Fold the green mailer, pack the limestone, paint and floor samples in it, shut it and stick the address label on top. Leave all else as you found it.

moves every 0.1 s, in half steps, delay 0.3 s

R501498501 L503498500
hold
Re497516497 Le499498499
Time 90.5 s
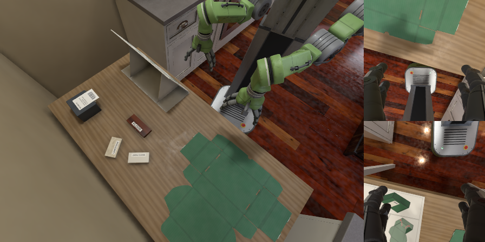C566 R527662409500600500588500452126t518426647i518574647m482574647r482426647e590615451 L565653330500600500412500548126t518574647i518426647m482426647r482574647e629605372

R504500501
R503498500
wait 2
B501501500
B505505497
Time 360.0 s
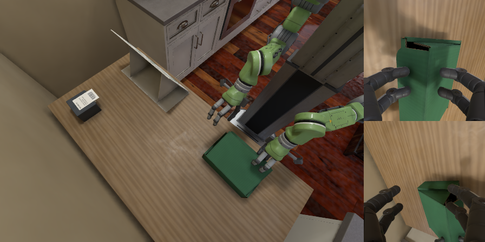C566 R544655323466586462578548540082t518451646i518548646m482550646r482450646e613624404 L586674282472592472435460435046t519531630i518469631m482470630r482531630e676628323

R502504467500530478500t500499500i500499500m500500501r500500501
R501506464500530478500t500502500i500504500m500505500r500495500 Lm500500501
R499508459500530478500
R500508453500528478500i500502500
R501508451500528478500 Lm500500501
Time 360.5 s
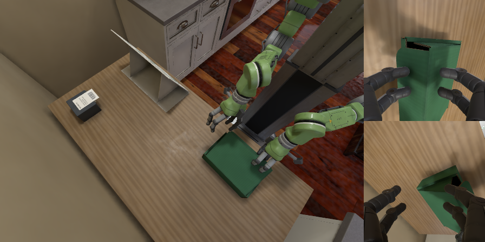C566 R544656315476593471594529515077t518451646i518544647m482544647r482456647e603622393 L586674282471592472435460435046t519531630i518469631m482470630r482531630e676628323

R502508454500530478500
R502508454500530478500 Lm500500501
R501510451500528478500 Lm500500501
R502514445500528478500
R503518438500530478500
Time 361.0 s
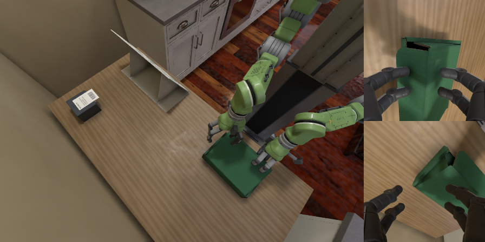C566 R544659302489597477599508488076t518454647i518546647m482546646r482454646e594618379 L586674282472592472435460435046t519531630i518469631m482470631r482531630e676628323

R502518431500530478500
R503520429498530478500
R503520429498530478500
R504522428500528479500
R504520428500528479500
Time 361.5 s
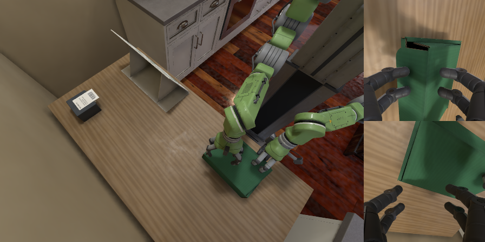C566 R545664287503598480592489463076t518454647i518546647m482546646r482454646e584613364 L586674282472592472435460435046t519531630i518469631m482469631r482531630e676628323

R503522429498530478500
R503530438497528480500
R504542450497522485500 Lm500500499
R508562472497514492500
R509576496
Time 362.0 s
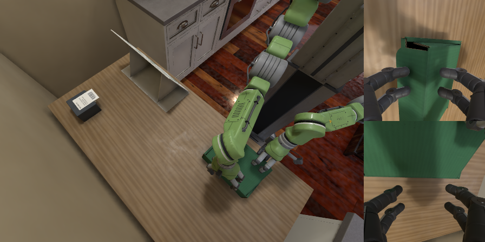C566 R546671265520595477572470437076t518454647i518546647m482546646r482454646e575606347 L586674282472592472436460435046t519531630i518469631m482469631r482531630e676628323

R511568510497502501500
R511550513
R510532512 L497498496500502500500m500501501
R507520508 L493498492
L489500490499502502500
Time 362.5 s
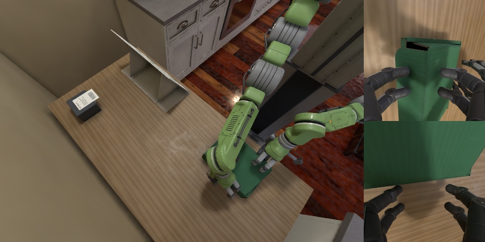C566 R549687261523594475564466431076t518454647i518546647m482546646r482454646e572609341 L586674282472592472436460435046t519531630i518469631m482468630r482531630e676628324

L486500488499504502500i500501500m500503500
L486500488
L488500489m500504499
R504502505 Lm500505499
Li500503500
